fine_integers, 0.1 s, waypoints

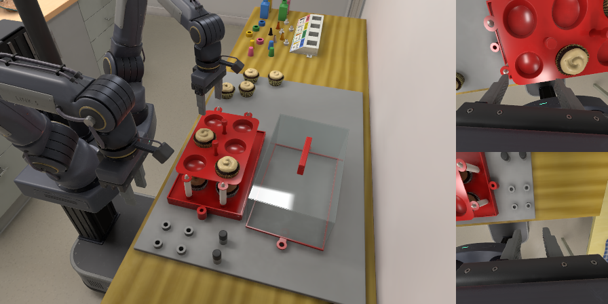R 381 -327 263, 0 1 -100, 0 -100 -1, 36. L 412 75 192, 0 -1 -100, -26 -97 1, 79. Base. Camera 665 -670 800, -18 67 -72, 97 26 0
38061,-32689,26272,-31362,7,22,3575,41192,7501,19191,31070,-4106,66,7896,0,0,0

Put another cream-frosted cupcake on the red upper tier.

38019,-32676,26243,-31372,8,19,3575,40649,12555,17336,31131,-4332,-25,7896,21,20,-3
